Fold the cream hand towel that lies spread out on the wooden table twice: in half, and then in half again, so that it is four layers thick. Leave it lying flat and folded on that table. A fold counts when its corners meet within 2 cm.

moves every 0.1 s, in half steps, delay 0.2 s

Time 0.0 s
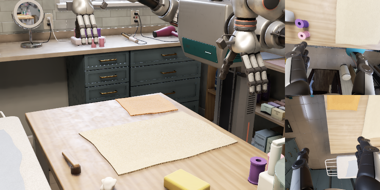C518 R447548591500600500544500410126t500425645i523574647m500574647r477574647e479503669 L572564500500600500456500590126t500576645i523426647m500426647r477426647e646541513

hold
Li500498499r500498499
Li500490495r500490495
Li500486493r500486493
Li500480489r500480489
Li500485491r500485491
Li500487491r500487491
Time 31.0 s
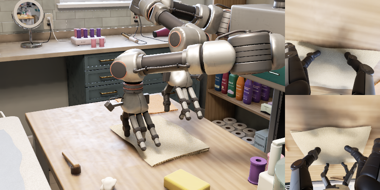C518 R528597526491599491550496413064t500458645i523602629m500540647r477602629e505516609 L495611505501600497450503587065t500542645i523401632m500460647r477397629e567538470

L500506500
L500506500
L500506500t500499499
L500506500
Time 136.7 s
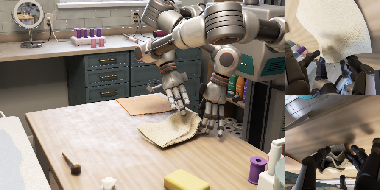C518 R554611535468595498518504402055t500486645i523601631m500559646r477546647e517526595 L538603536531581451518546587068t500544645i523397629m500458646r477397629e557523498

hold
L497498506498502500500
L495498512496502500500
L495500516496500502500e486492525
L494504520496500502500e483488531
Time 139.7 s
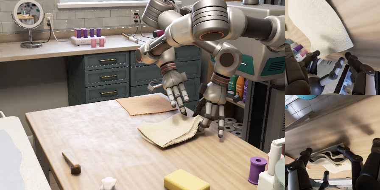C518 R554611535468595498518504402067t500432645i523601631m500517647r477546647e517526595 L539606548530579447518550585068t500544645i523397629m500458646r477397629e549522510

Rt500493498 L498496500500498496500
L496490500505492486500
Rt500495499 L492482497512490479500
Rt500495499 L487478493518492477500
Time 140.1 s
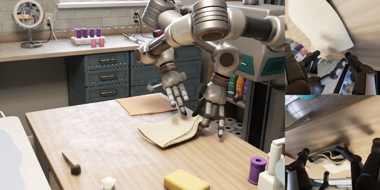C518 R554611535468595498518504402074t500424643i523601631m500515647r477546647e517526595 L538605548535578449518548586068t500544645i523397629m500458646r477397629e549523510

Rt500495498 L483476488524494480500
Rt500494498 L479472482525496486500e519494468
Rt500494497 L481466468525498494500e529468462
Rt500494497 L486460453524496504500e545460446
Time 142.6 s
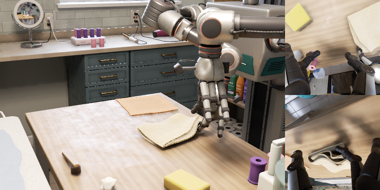C518 R553612535463593496518503402089t500409636i523601631m500515647r477546647e518528594 L546579484500600500491500600068t500544645i523397629m500458646r477397629e624521458

R494506503489498529500e511538487
R490506503492498525500e503546494
R490506505494498518500e500534498
R489504507497498510500
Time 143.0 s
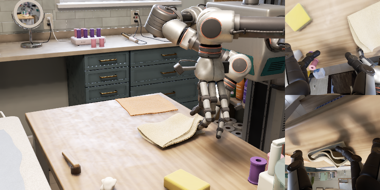C518 R552612536444582489518499402089t500409636i523601631m500515647r477546647e520537591 L546579484500600500491500600068t500544645i523397629m500458646r477397629e624521458

R487502511
R489500515
R489496515
R491492513 L500500500
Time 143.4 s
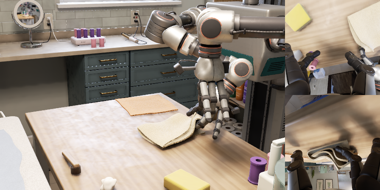C518 R549613537439578486520498402089t500409636i523601631m500515647r477546647e518538592 L546579484500600500491500600068t500544645i523397629m500458646r477397629e624521458

R491488511
R491484511
R493482511
R495484510
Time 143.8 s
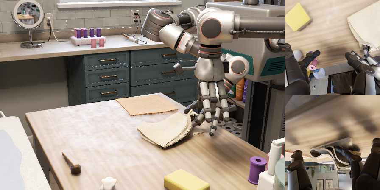C518 R547611540440579486520498402089t500409636i523601631m500515647r477546647e515536595 L546579484500600500491500600068t500544645i523397629m500458646r477397629e624521458

R495486508
R495490506
hold
hold
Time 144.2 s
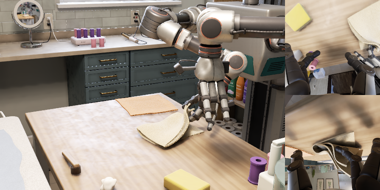C518 R546607542440579486520498402089t500409636i523601631m500515647r477546647e513534596 L546579484500600500491500600068t500544645i523397629m500458646r477397629e624521458

R500500500
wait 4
L490494519496494498500t500494500m500506500
L478490540493488493500t500489500m500511500
L466486561491482487500t500488500m500512500
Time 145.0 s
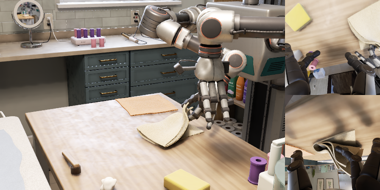C518 R546607542439578487519498402089t500409636i523601631m500515647r477546647e513534596 L545578486501600499490501599066t500543645i523397629m500459646r477397629e622520459

L461484575489478485500t500488500m500512500
L463488583487476485500t500498500m500501500
L466490585487474485500t500492498i500502502m500512497r500502502e399464547
L472494588487474483500t500498500i500501500m500502500r500501500e401466556
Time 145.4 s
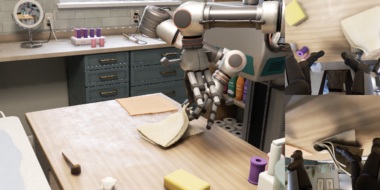C518 R545607543440578487519498402089t500409636i523601631m500515647r477546647e514534596 L538575501512599491475511596042t500532645i523397629m500472647r477397629e603514465

L476498588487474483500t500495500m500504500e404476560
L481504585487472483500t500499500m500499501r500499499e413488559
L485508577487472483500t500489497i500499499m500516495r500499499e420494559
L492514570487472483500t500499500i500496496m500500501r500496497
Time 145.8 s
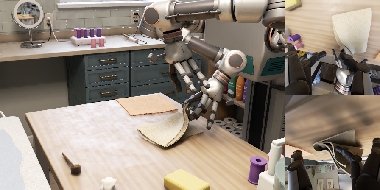C518 R545607543439578487519498402089t500409636i523601631m500515647r477546647e514534596 L532575520527595486458525587035t500528645i523401633m500476646r477401632e582508478

L499518562487472483500t500495499i500496497m500507498r500498498
L503522553485474483500t500502502i500497498m500493503r500497497
L506528545487474485500i500496496m500495501
L511538537493482489500t500502501
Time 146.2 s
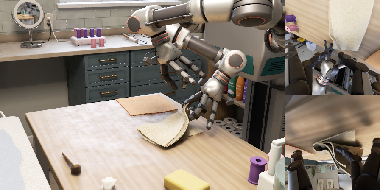C518 R545607543440578487519498402089t500409636i523601631m500515647r477546647e514534596 L532579535545588483444543571026t500524644i523400631m500480646r477399630e568509490

L518544528i500497497
L517538516
L509528507
L504516502
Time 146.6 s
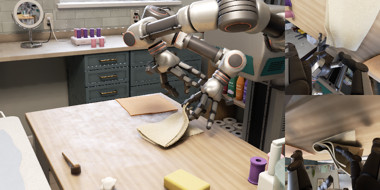C518 R545607543440579487519498402089t500409636i523601631m500515647r477546647e513534596 L535587540549586483442546567032t500525645i523401632m500476646r477398629e563514493

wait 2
Li500496496
L500502500
L500514500
L502526500
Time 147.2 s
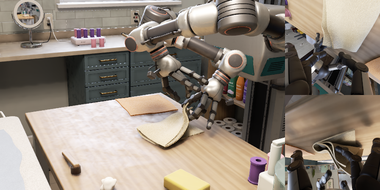C518 R546607543440578487519498402089t500409636i523601631m500515647r477546647e513534596 L536589541549586484442546567032t500526645i523400632m500476646r477398629e563515492

L502530500e496508502
L500528500
L500524500
L500522500
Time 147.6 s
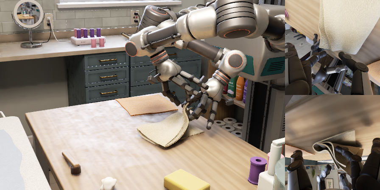C518 R545607542440579487519498402089t500409636i523601631m500515647r477546647e513534596 L536594541549586484442546567032t500526645i523400632m500476646r477398629e561518493

L498518500
L498514502
hold
hold
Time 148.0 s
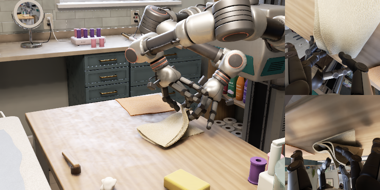C518 R545607543440579487519498402089t500409636i523601631m500515647r477546647e513534596 L536599541549586484442546567032t500526645i523400632m500476646r477398629e560520493

L500500500
hold
L498502500t500497500i500497497m500502500
L494506495t500495500m500504500
L491510491m500504500
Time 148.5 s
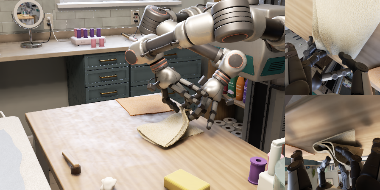C518 R546607543440578487519498402089t500409636i523601631m500515647r477546647e513534596 L536599541549586484442546567031t500525645i523400632m500476646r477398629e560520493

Lt500495500m500504500
L498502498t500495500m500504500
Lt500495500m500504500
Lt500495500m500504500
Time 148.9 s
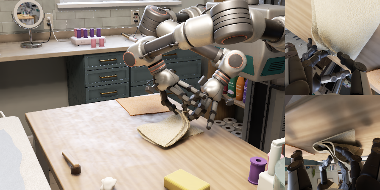C518 R545607542440579487519498402089t500409636i523601631m500515647r477546647e513534596 L534601540549586484442546567021t500520645i523401632m500481646r477398629e560521493

Lt500495500m500504500
Lt500495500m500504500
Lt500495500m500504500
Lt500495500m500504500
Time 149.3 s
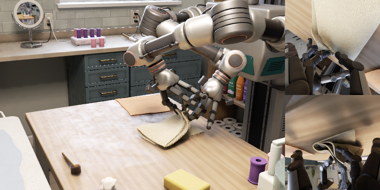C518 R545607543440579487519498402089t500409636i523601631m500515647r477546647e513534596 L534601540549586484442546567012t500514645i523401632m500485646r477398629e560521493

Lt500495500m500505500
Lt500495500m500505500
Lt500495500m500505500
Lt500494500m500506500
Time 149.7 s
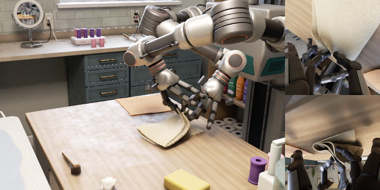C518 R545607543440578487519498402089t500409636i523601631m500515647r477546647e513534596 L534601540549586484442546567003t500510646i523401632m500489647r477398629e560521493

Lt500493499m500507499
Lt500492497i500497497m500510496
Lt500481490i500499499m500528485r500505504
Ri500489508 Lt500471482i500502502m500541472r500506505
Ri500485511 Lt500469480i500505504m500544468r500506505
Ri500484510 Li500506504r500506505
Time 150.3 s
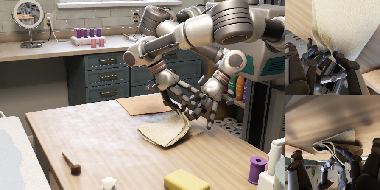C518 R545607543440578487519498402089t500409636i523596634m500515647r477546647e513534596 L534601540549586484442546567000t500508646i523403634m500490647r477402633e560521493

Ri500487508 Li500506504r500506505
Ri500491505 Li500505504r500507505
Ri500492503 Li500507504r500507504
Lr500507504
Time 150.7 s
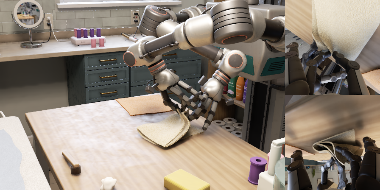C518 R545607543440578487519498402089t500409636i523582644m500515647r477546647e513534596 L534601540549586484442546567000t500508646i523409639m500490647r477408637e560521493

Ri500496501 Li500504502r500507504
Ri500494501 Lt500474485i500505503m500537477r500507504
Ri500494501 Lt500475485i500505503r500507504
Ri500494501 Lt500472483i500504502m500540473r500507504
Ri500494501 Lt500470481i500501500m500543469
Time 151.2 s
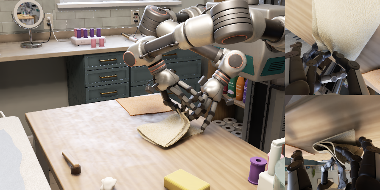C518 R545607543440578487519498402089t500409636i523573646m500515647r477545647e513534596 L534601540549586484442546567000t500508646i523417643m500490647r477412640e560521493

Ri500494501 Lr500507504
Rt500499499i500494501 Li500501500
Ri500494500 Li500503501
R500502498i500495500
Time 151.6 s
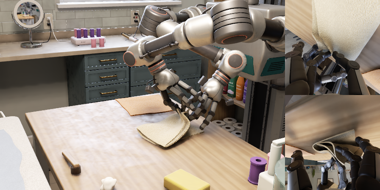C518 R545607543440578487519498402089t500408636i523565647m500515647r477545647e513534596 L534601540549586484442546567000t500508646i523420644m500490647r477412640e560521493

R498508498i500495500
R498510500i500495499 Lr500507504
R498510500
R498510500
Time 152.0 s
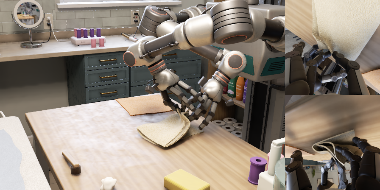C518 R545608542439578486520498402090t500408635i523559647m500515647r477545647e513535596 L534601540549586484442546567000t500508646i523422645m500490647r477414641e560521493

R498508500t500499500i500499500
hold
R500502500
Rt500501500 Lr500502501
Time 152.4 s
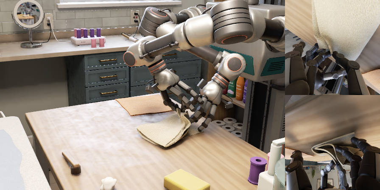C518 R545610542440578486520498402090t500407635i523556646m500515647r477546647e513536596 L534601540549586484442546567000t500508646i523422645m500490647r477418644e560521493

Lt500472482m500541472
Lt500477487i500503501m500534480r500503501
Lt500483491i500504502m500525487r500504502
Rt500499500 Li500502501m500526487r500503501
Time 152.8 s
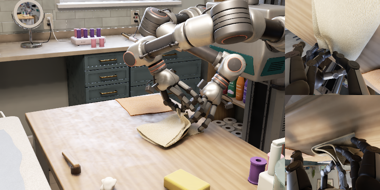C518 R545610542440578486520498402089t500408635i523556646m500515647r477546647e514536596 L534601540549586484442546567000t500508646i523424646m500490647r477419644e560521493

Lt500498497i500486493m500506497r500487492
Li500484491r500484490
Li500484491r500484490
Rt500501500 Li500485489r500488491
Li500488491
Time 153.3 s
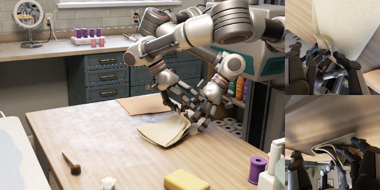C518 R545610542440578486519498402091t500407635i523556646m500515647r477546647e513536596 L534601540549586484442546567003t500510645i523411639m500490647r477405636e560521493

hold
hold
Rt500499500
hold
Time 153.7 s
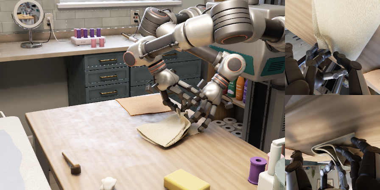C518 R545610542440578486519498402090t500408635i523556646m500515647r477546647e514536596 L534601540549586484442546567003t500511645i523399630m500490647r477399630e560521493

hold
R498502500t500501500
R498504500
hold
hold
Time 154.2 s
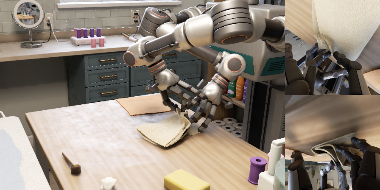C518 R545611542440579486520498402090t500408635i523556646m500515647r477546647e513536596 L534601540549586484442546567003t500511645i523399630m500490647r477399630e560521493

Rt500499500i500506500
Rt500500501
Rt500499500
Rt500501500i500506500
hold
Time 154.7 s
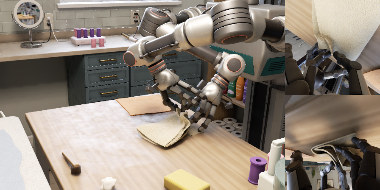C518 R545611542440579486519498402090t500407635i523559647m500515647r477546647e513536596 L534601540549586484442546567003t500511645i523399630m500490647r477399630e560521493

Ri500506500
Ri500505500
Rt500499500
hold
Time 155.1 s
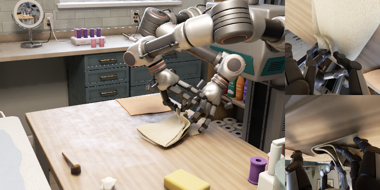C518 R545611542440579486519498402089t500408635i523564647m500515647r477546647e513536596 L534601540549586484442546567003t500511645i523399630m500490647r477399630e560521493

hold
R502496500
R506490501
R516492497
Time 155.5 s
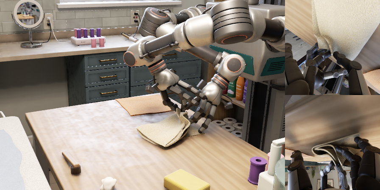C518 R545610542440579486519498402090t500407635i523565647m500515647r477546647e513536596 L534601540549586484442546567003t500511645i523399630m500490647r477399630e560521493

R527496492
R539496489500498498500
R549494492501496494500
R554484507503492486500
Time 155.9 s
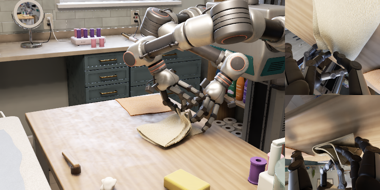C518 R549609541440579486520498402090t500407635i523567647m500515647r477546647e517536593 L534601540549586484442546567003t500511645i523399630m500490647r477399630e560521493

R550476526506488476500
R520470548508488475500
R489470561508488477500
R470474566505492484500
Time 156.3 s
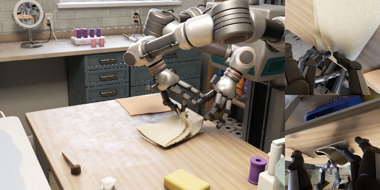C518 R560605545451586485526498404090t500407635i523567647m500515647r477546647e514536596 L535601540548586484442546567003t500511645i523399630m500490647r477399630e560521493

R462478565503496490500e446480562
R463484557e455462556
R468490547e472452544
R475496534e483466531
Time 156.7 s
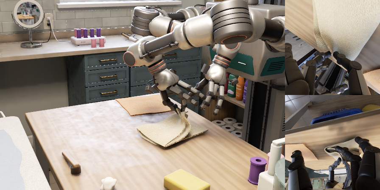C518 R553599560462591485532498405090t500407635i523567647m500515647r477546647e501531609 L534601540549586484442546567003t500511645i523399630m500490647r477399630e560521493

R484498523
R491500511
hold
R500500500
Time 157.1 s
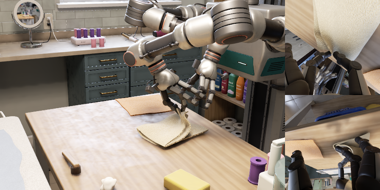C518 R549599565461591485531498405090t500407635i523567647m500515647r477546647e498527615 L534601540549586484442546567003t500511645i523399630m500490647r477399630e560521493

hold
hold
L507496495500498502500
L515490489501498506500
L522488484504494518500
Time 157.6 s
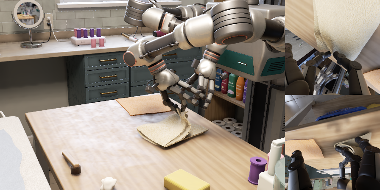C518 R549599566461591486531498405090t500407635i523567647m500515647r477546647e498527615 L535600539548586484441545567003t500511645i523399630m500490647r477399630e561521492

L526492482508488527500
L530496481509486531500
L532500481511488531500
L532504483511488531500
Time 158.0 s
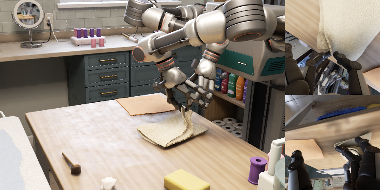C518 R549599566461591486531498405090t500407635i523567647m500515647r477546647e498527615 L539599536535593490431533565003t500511645i523399630m500490646r477399630e573517481

L531510485509486531500
L531514485509486531500
L529518485509488531500e576506459
L525520488508490529500
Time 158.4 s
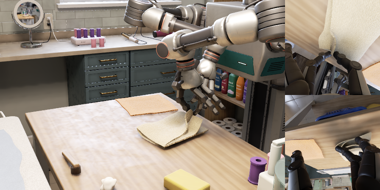C518 R549599565461591486531498405090t500407635i523567647m500515647r477546647e498527615 L546601533512599500420510559003t500511645i523399630m500491646r477399630e590518469

L521520494508490523500
L514516497507492517500
L508512497503496510500
hold
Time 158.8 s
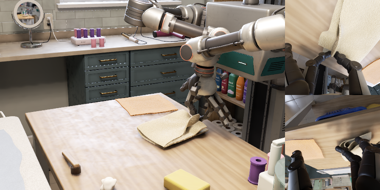C518 R549599565461591486531498405090t500407635i523567647m500515647r477546647e498527615 L550605531492599506415490552003t500511645i523399630m500491646r477399630e602521463

hold
L500500500500500500500
L500500500
hold
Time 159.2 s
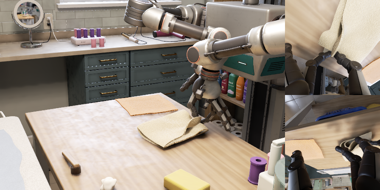C518 R549599566461591486531498405090t500407635i523567647m500515647r477546647e498527614 L551606530488599507415486551003t500511645i523399630m500491646r477399630e604521463

R502500498 L498496500500500498500
R503500494 L492486501499500492500
R503500488 L484476505497502484500
R506502480502502504500 L473468506496504474500
R504502474501504506500 L465466509497504468500
